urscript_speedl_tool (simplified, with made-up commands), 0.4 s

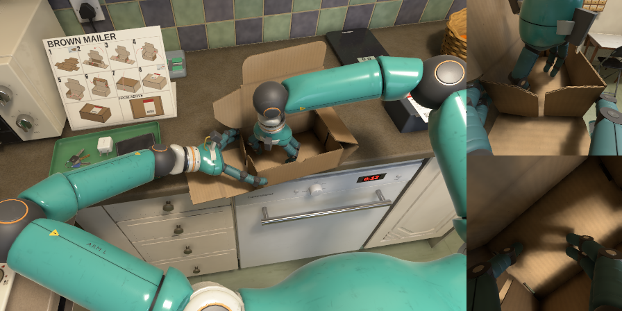R 76 650 512, 10 98 18, 94 -3 -34, 66, tips 0 -42 146, 12 41 147, -12 41 146. L 16 622 483, 89 35 29, 30 2 -95, 126, tips 0 78 142, 12 -86 138, -12 -83 140. Base. Camera 1617, -4 79 62, 100 5 0

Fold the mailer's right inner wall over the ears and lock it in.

right: speedl(in_tool([0.000, 0.000, -0.003, 0.01, 0.00, 0.00]), a=5)
right: rq_move(115)
right: set_thumb([0.000, -0.003, -0.001])
right: set_index([0.000, 0.000, 0.000])
right: set_middle([0.000, 0.000, 0.000])
left: speedl(in_tool([0.000, 0.000, 0.000, 0.00, 0.00, 0.00]), a=5)
left: rq_move(2)
left: set_thumb([0.000, -0.010, 0.003])
left: set_index([0.000, 0.026, 0.011])
left: set_middle([0.000, 0.011, 0.003])
set_base([0.000, 0.000, 0.000])
